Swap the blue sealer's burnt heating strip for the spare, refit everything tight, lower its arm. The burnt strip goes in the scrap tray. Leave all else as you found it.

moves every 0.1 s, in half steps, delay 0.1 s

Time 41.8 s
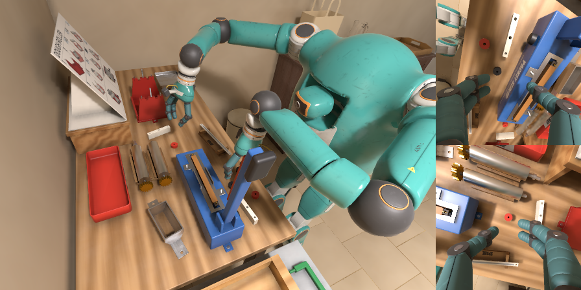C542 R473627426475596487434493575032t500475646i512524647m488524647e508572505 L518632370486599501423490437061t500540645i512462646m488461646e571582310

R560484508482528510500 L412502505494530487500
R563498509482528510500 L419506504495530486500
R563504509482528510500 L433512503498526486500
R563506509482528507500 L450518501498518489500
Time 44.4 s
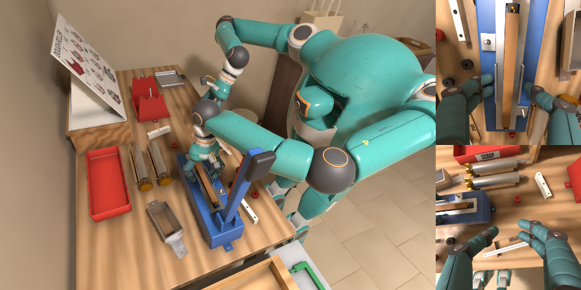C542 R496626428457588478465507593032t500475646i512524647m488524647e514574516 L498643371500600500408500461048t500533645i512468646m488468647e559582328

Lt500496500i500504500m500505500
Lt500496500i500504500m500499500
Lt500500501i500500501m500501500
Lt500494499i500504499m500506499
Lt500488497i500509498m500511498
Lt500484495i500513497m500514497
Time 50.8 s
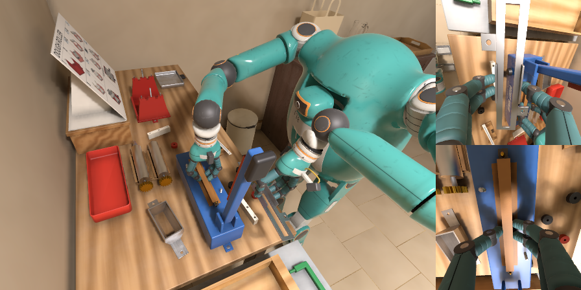C542 R498642370500600500592500540014t500483646i512514648m488514647e510592443 L540625344461591491416460463038t500528645i512472646m488473647e604572287

Rt500513495i500490496m500492496
Rt500513495i500490496m500491496
hold
R500498500
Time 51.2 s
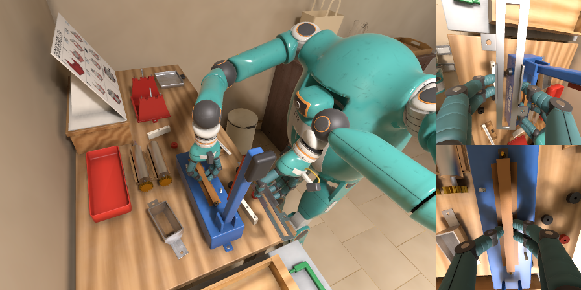C542 R498642370500600500592500540012t500485645i512513647m488514646e510592443 L540625344461592491416460463038t500528645i512472646m488473647e604572287

R500492500
R500484500
R500480500
R500478503
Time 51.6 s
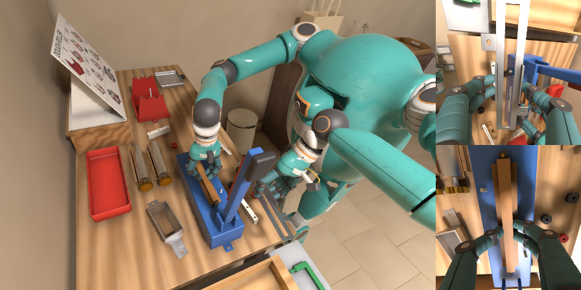C542 R498640370500600500592500540011t500485645i512514647m488514646e510591443 L540625344461591491416460463038t500528645i512472646m488473647e604572287

R497472518497500508500
R493466538492500518500
R486474563487498525500
R480484584485498529500e480516608
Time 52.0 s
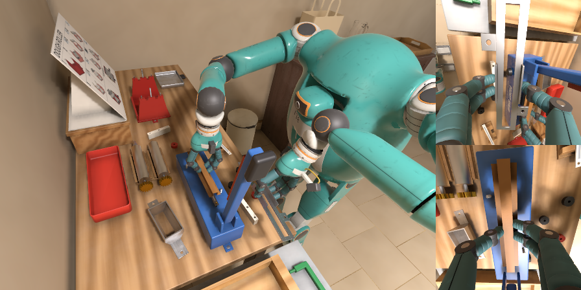C542 R497634374493600497592507539011t500485645i512514647m488514646e508589449 L540625344461591491416460463038t500528645i512472646m488473647e604572287

R478494593487498527500
R477498595488498526500
R475500596491496524500
R475502596493496517500
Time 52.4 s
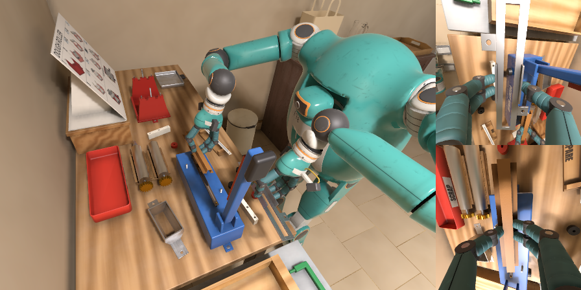C542 R491632396470594485586533539011t500485645i512514647m488514646e505592481 L540625344461591491416460463038t500528645i512472646m488473647e604572287

R475500596496498511500
R475500596498498507500
R475500593501498502500
R474502595505498496500
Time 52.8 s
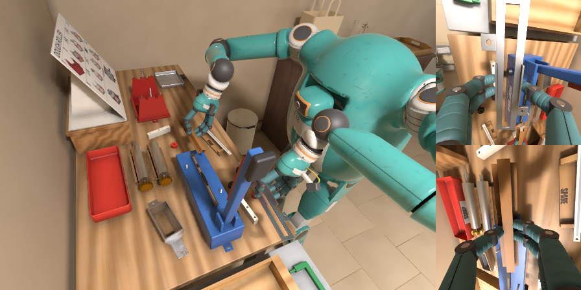C542 R485632417463591482582541540011t500485645i512514647m488514646e510589504 L540625344461591491416460463038t500528645i512472646m488473647e604572287

R471504594506498489500
R471510592510498484500
R473528582511498480500
R477550571513498475500
